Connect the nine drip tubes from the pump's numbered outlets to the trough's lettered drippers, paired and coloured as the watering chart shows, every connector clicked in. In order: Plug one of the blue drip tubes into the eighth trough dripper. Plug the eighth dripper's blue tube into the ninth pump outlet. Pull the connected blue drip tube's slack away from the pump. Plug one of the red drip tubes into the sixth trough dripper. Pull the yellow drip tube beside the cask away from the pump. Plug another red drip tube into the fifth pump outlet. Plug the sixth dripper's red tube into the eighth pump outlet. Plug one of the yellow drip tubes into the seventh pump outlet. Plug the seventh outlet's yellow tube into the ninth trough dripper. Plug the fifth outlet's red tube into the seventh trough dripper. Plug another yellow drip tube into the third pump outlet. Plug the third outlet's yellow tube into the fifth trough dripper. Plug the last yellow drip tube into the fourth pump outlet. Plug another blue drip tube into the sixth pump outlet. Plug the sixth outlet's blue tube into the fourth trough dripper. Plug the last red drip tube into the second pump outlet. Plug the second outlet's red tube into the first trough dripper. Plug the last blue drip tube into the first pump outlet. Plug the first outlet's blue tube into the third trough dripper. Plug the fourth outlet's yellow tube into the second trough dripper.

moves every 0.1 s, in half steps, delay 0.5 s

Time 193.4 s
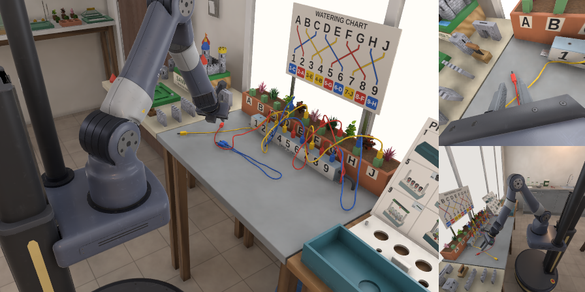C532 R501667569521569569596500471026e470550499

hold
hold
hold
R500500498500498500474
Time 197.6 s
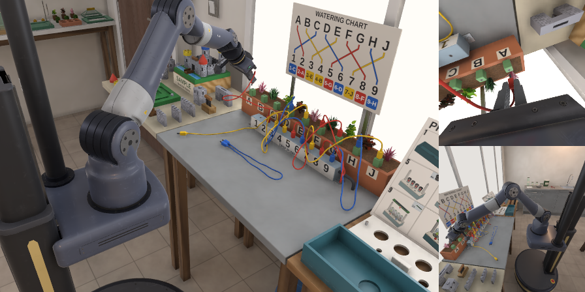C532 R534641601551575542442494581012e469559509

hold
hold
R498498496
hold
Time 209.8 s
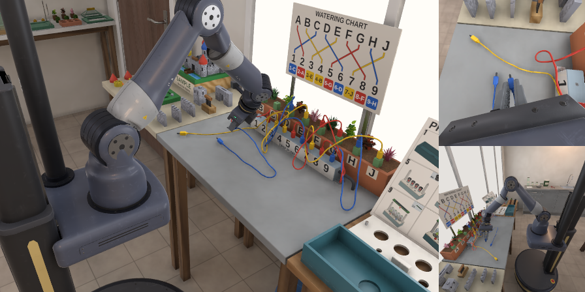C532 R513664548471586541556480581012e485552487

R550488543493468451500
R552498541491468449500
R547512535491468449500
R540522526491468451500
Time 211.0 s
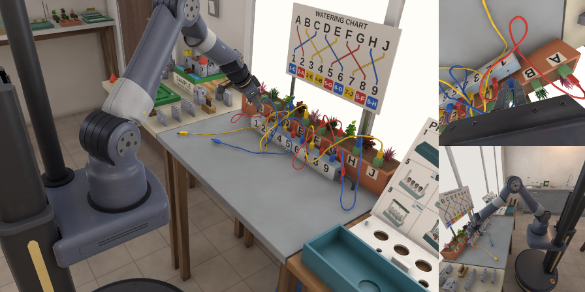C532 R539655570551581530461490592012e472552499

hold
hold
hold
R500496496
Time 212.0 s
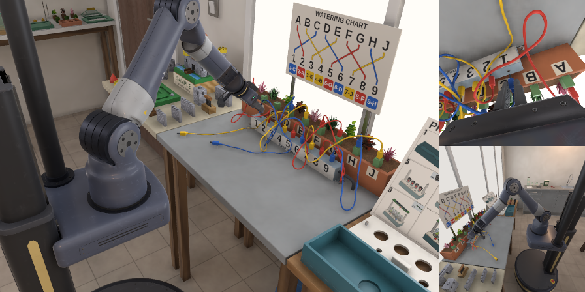C532 R540658571560572534451500587012e472555502

R498512496
R498514498
R500518498
R500524498
R500526498
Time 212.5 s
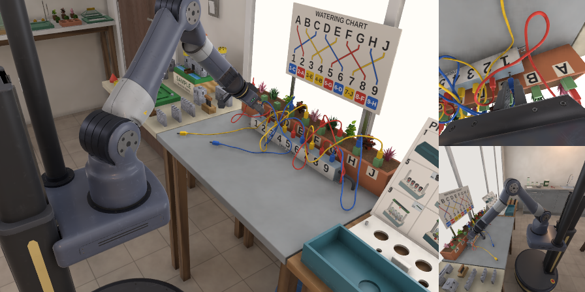C532 R540659570560572534450500587012e473555502

R500526498
hold
hold
R498510496
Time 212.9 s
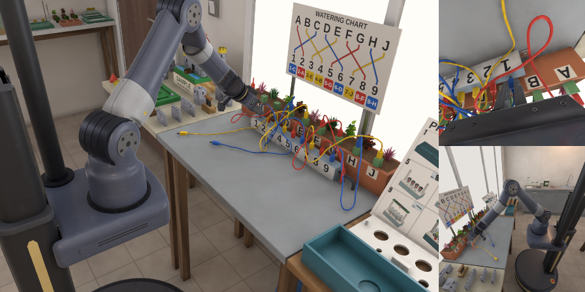C532 R540662570560572534451500587012e474557503

R498502496500500504514
hold
R500498498
hold
R498496498500500500500
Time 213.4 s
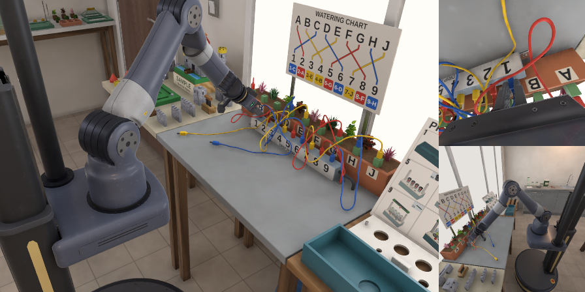C532 R540663570561571535451500587012e474558504

hold
hold
hold
R494492495
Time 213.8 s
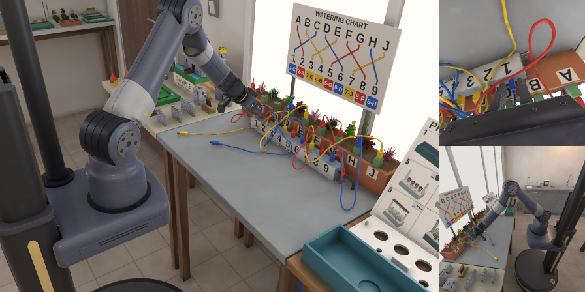C532 R540663570560573534451499587026e474557504

R489484491
R479474486
R472466481500500502500
R468462477499506512500
R466462475498510522500
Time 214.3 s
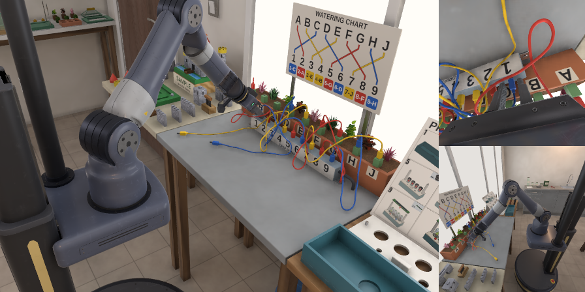C532 R540663570560573534451500587026e474557504

R466466475497512530500
R467468473496514536500
R465470472496516542500
R461476466495520548500
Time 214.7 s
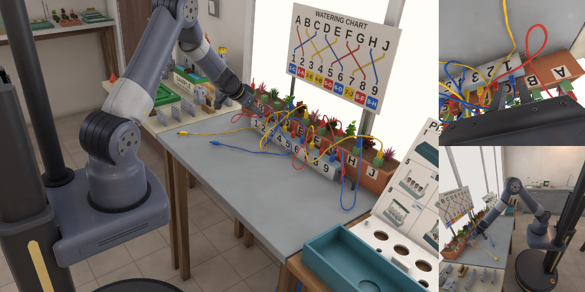C532 R536658568559573534451499587026e471552500

R458482458495522554500
R459496450494522556500
R465508446494522556500
R469522447494522556500
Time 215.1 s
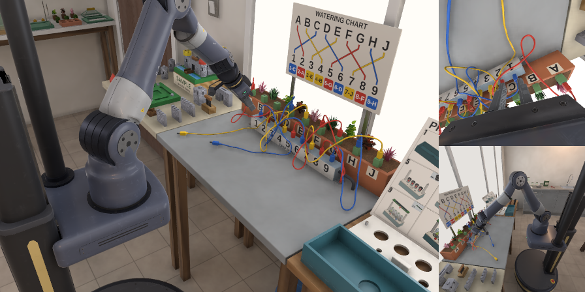C532 R529651562546584528460492591026e467545493

R475530447494522556500
R479536450494524558500
R484536456494524556500
R487532465494522556500
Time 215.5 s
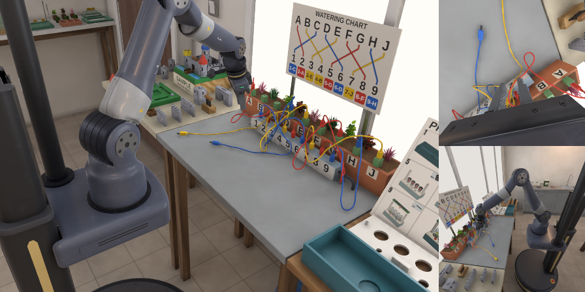C532 R521647555519596520477484596026e469542488

R491526473495522554500
R494522481495520550500
R495518487498518544500
R497510492499512530500
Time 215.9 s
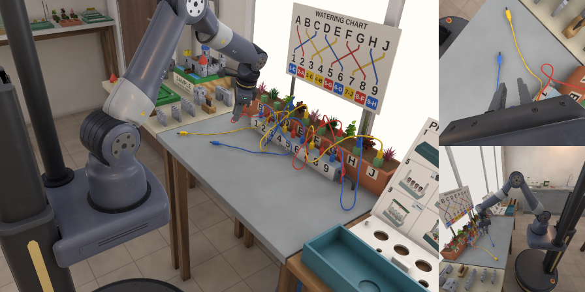C532 R515652544481597516500483599026e479547487

R496506496498508518500
R498502498499504510500
hold
hold
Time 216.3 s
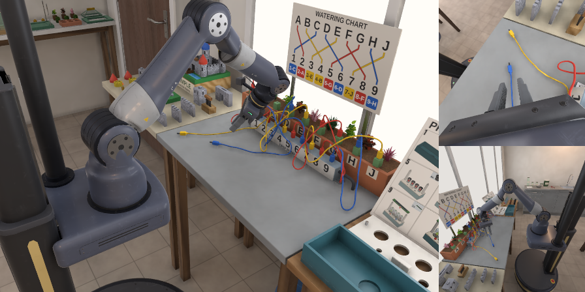C532 R513659538446582519522492597026e493559488

hold
hold
hold
R498500500
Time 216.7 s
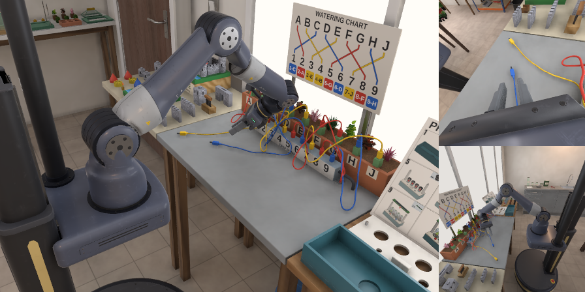C532 R512662536432570523531499595026e499566488

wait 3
R488504503
R475510506
R461520510
R452530513
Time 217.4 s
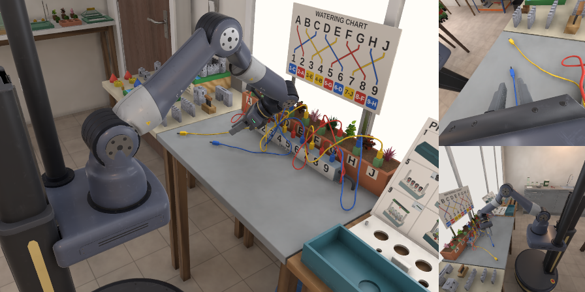C532 R512662537432570523531499595026e499566488

R450540515
R459544512
R473542505
R488536501
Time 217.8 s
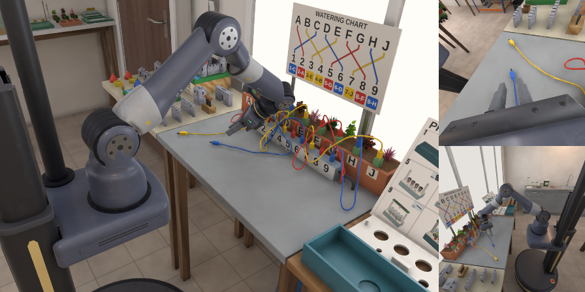C532 R509664538432570523531499595026e498566489

R496522500
R498512498
hold
hold
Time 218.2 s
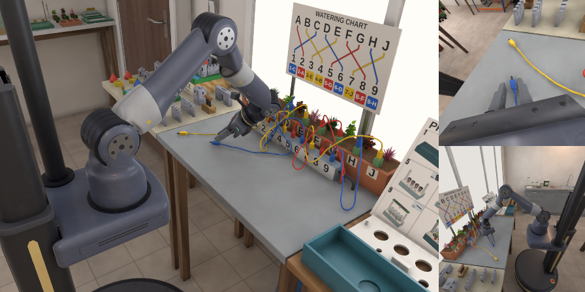C532 R500672541432570523531499595026e496567493

R500500498500500500474
hold
hold
hold
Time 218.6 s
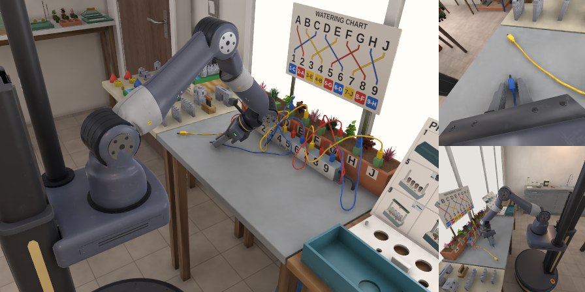C532 R498677541432569523531499595026e497571495

hold
hold
hold
hold
R495490491498498496500
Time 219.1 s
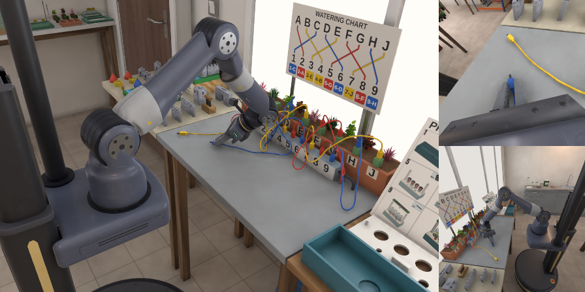C532 R498677541432569523531499595013e497571495

R491474487499496490500
R488452481502492478500
R486434475503488466500
R488418475502486462500
R496410478502486462500
R513408489502484462500
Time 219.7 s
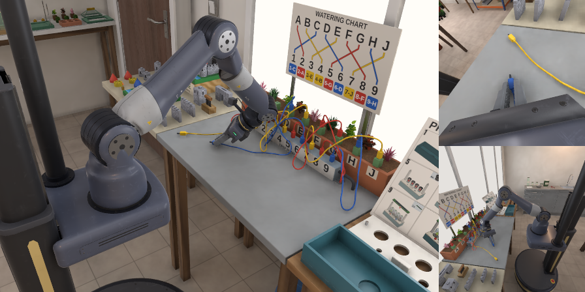C532 R498676540433571522530499595012e497570495

R530410503502484462500
R548426521502486464500
R563438534502486462500
R572454545502486462500
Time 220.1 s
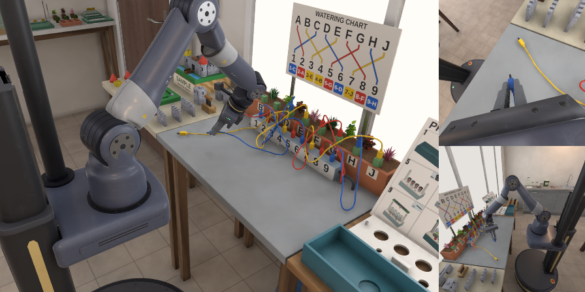C532 R496663536448583519522492597012e484552488

R575464550504486462500
R575474552504486462500
R579480554502484460500
R577484554502486462500
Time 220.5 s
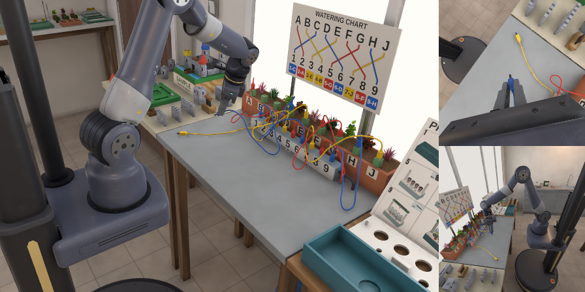C532 R504643538475595516506485599012e470539480

R577490554504486462500
R581494554504486460500
R579498552504484460500
R572506545504484462500
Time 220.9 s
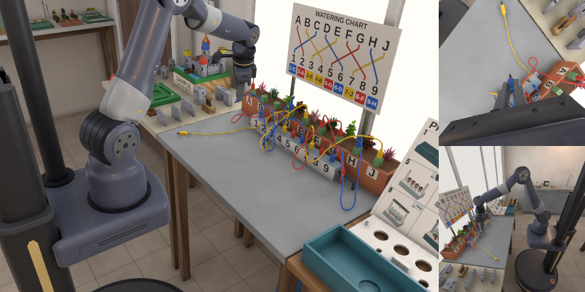C532 R520636549501599516491484598012e469540483

R566514539504486462500
R553522529504486460500
R540528518504486460500
R527528509504488464500
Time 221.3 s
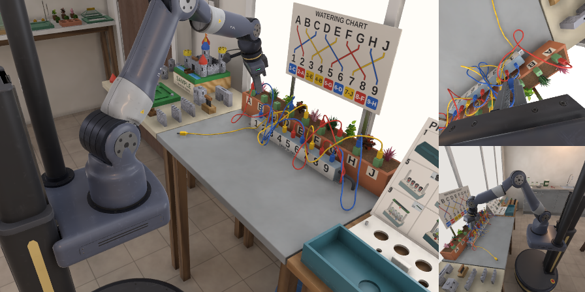C532 R538634562527594520476487596012e472545490

R518524504503490472500
R508516501502492484500
R504508498
R502502496500500498500
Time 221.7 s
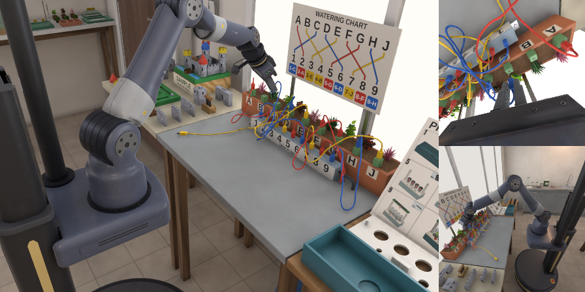C532 R551637570550582526462494592012e475550495

R500500496
hold
hold
hold
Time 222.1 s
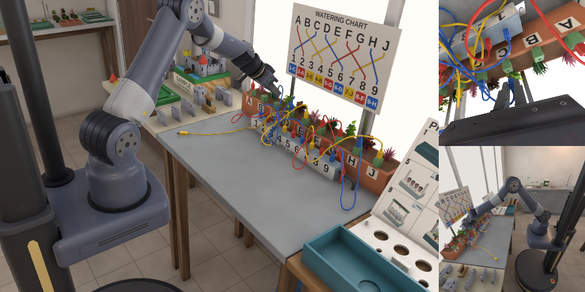C532 R554642572562572531455500589012e475553498

hold
hold
R500498496
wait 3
R498502498
R498508496
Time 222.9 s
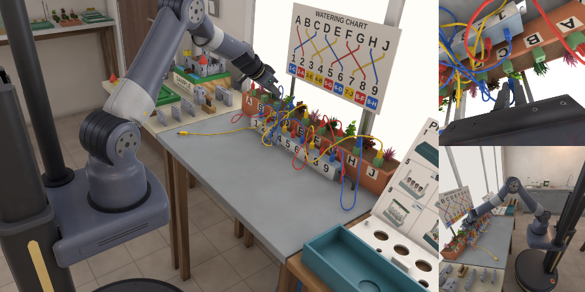C532 R555642572562572531456500590012e475553498

R498512496
R498512498
R498514498
R498518496
R498524496
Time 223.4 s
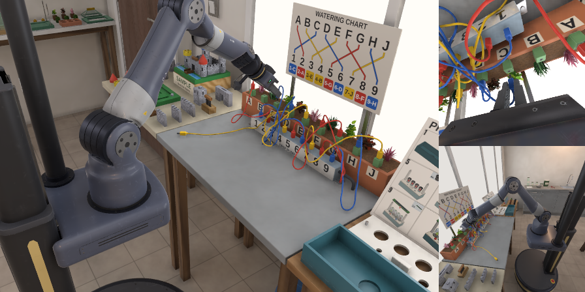C532 R555643572562572531456500590012e476553498

R498526496
R498526498
hold
hold
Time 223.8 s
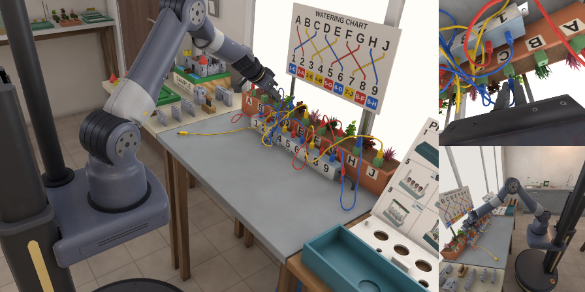C532 R555645572562572531456500590012e476554499

R498510496
R498502496498500504514
hold
R498498498
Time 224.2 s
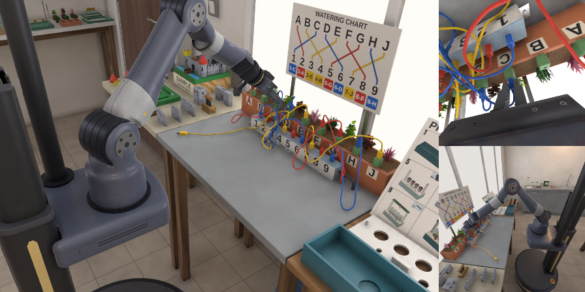C532 R555647572563571532456500590012e477555500

hold
hold
hold
R491488493
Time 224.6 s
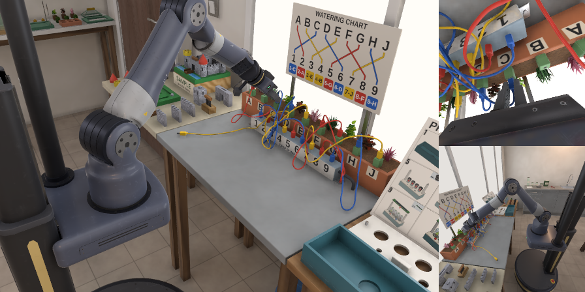C532 R555647572563571531456500590012e477555500

R477476488500502502500
R458462480499504512500
R438458474495506526500
R416464472490508539500
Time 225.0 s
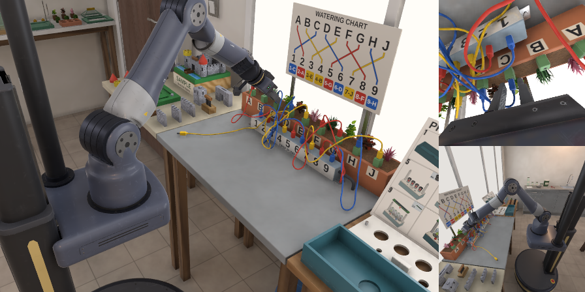C532 R555648571562572531456500590026e477555500

R398480474487510549500
R392500479488510555500
R389516481488512557500
R391528483486512555500
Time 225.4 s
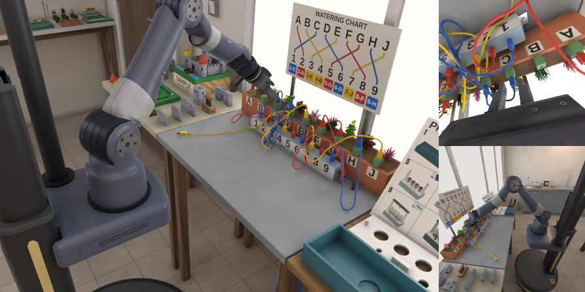C532 R550643569560575529457499590026e473551497

R395538485486512555500
R397544488486512555500
R399544488486512555500
R407544489488512555500
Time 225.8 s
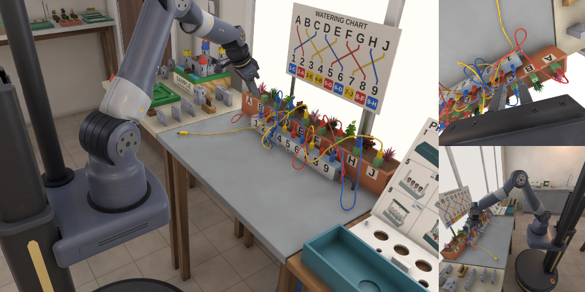C532 R529639564533592519465493593026e467544492

R417542490488512555500
R431538491488512557500
R444532492488512555500
R458528494489510549500
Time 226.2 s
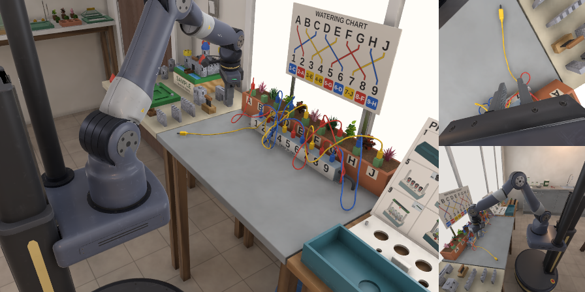C532 R506647561495600508477491597026e468547495

R472522495490510541500
R484514496493506529500
R492508497496504520500
hold
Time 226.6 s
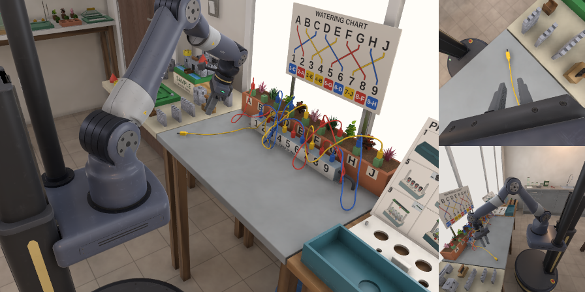C532 R488656559456590501489493599026e474555501

hold
hold
R488504497
R476512498
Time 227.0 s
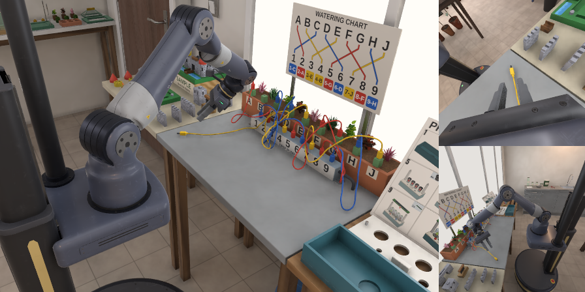C532 R482661558431573499497499600026e482566506

R460522498500502500500
R450530497
R450540497500502500500
R458546496
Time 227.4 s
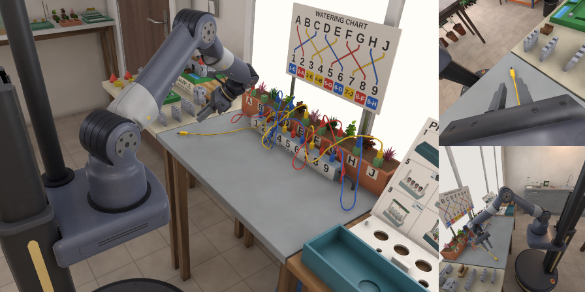C532 R482662558429570499498500600026e483568507

R474542497
R488534497
R496522498
R498510498
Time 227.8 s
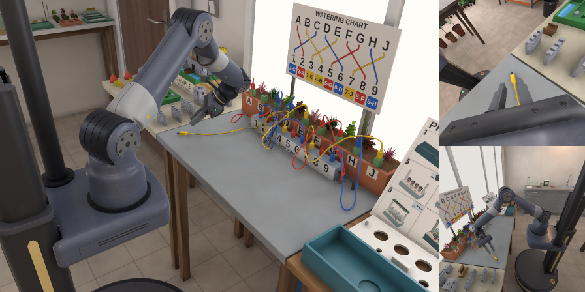C532 R474667558428570499499500600026e480568509

R500504498
hold
R500500498500502500474
hold
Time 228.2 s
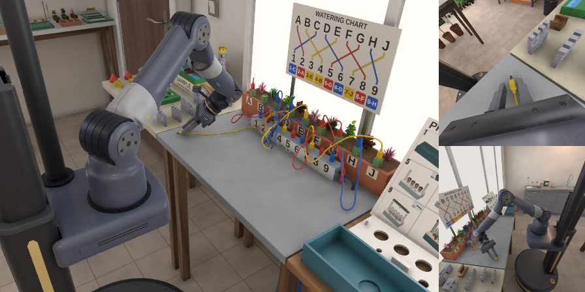C532 R468676558428570500500500600026e479571512

R500500496500500500500
hold
hold
hold
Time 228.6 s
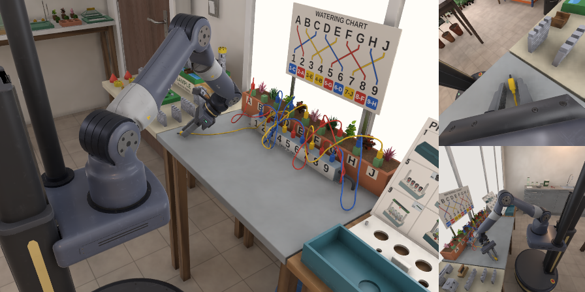C532 R468677558428570500499500600026e480572512

R498488496500498496500
R500472496503496490500
R504448500506494479500
R510430501509492469500
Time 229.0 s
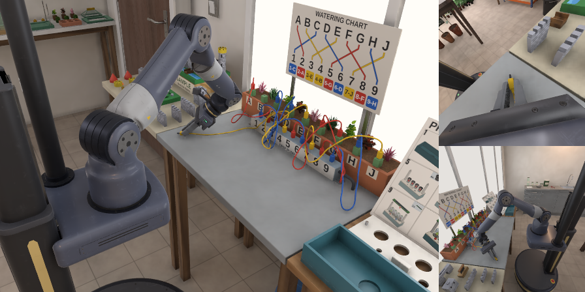C532 R468677558428569500500500600012e480572512

R521418506510490465500
R537414512510490465500
R553422515510488463500
R566430521510488463500
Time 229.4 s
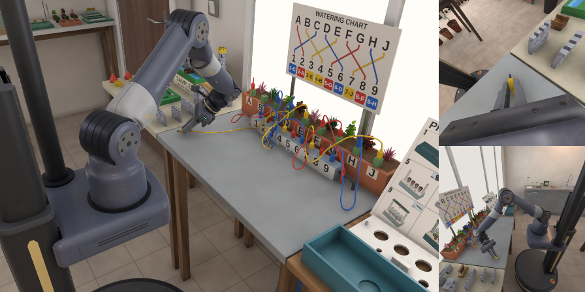C532 R468673558432573500498498600012e478569511

R574444525510490465500
R580454526512490465500
R586460527512490463500
R588466529510490463500
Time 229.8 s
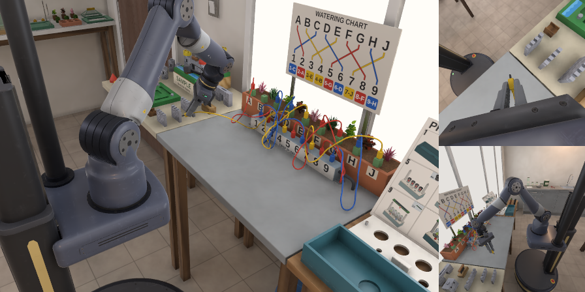C532 R474656560454589502490492599012e469553503

R589472531510490463500
R590476529512490463500
R592478529512490463500
R590482529510490463500
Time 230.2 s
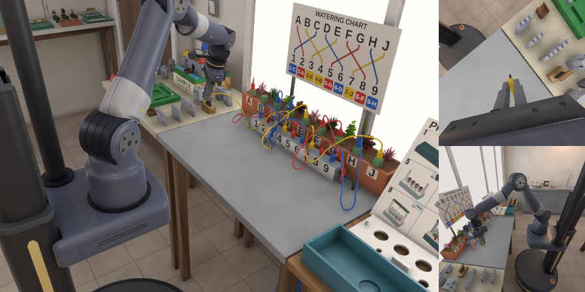C532 R491644566478597507479489597012e466548498

R591486531510490463500
R589492531512490463500
R585500531512488461500
R576506526512488461500
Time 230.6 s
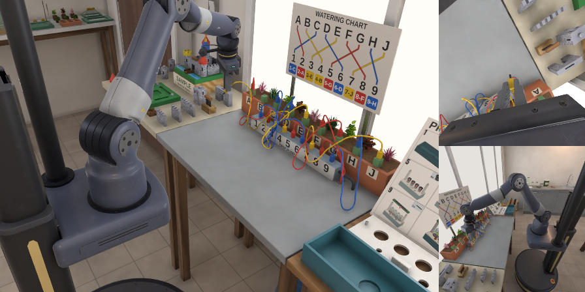C532 R510638573505599514468488594012e467548498

R560514520512490463500
R545522517510490465500
R529524513509492467500
R517522508509492473500
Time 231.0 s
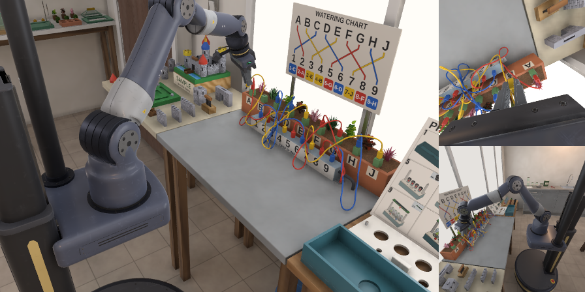C532 R530636581531592523458491590012e469551500

R506516503506494484500
R502510500
R500504498
hold
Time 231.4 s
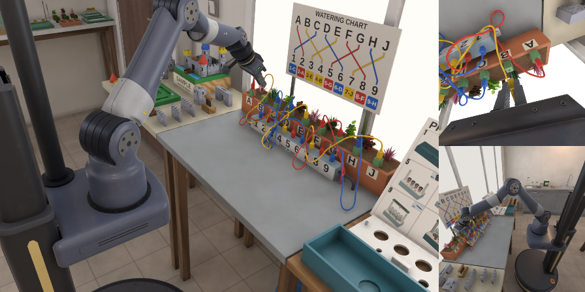C532 R543639586552579532450498586012e472555503

hold
hold
R500502496
R500506496
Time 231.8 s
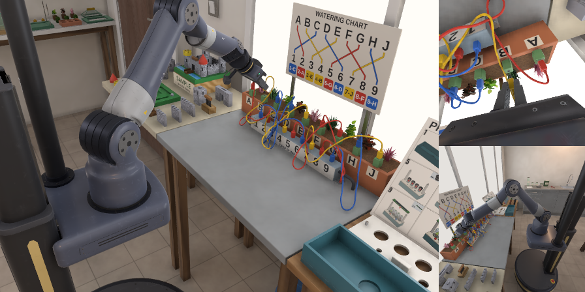C532 R544642587558572537447500585012e472556504

R500510496
R500512496
R500514498
R500518496
R500524496
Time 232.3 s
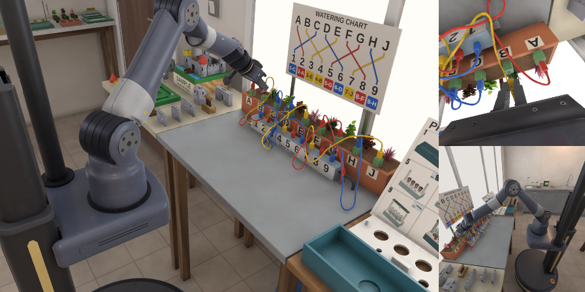C532 R544643587558572537447500585012e472556504

R500526496
R500526496
hold
hold
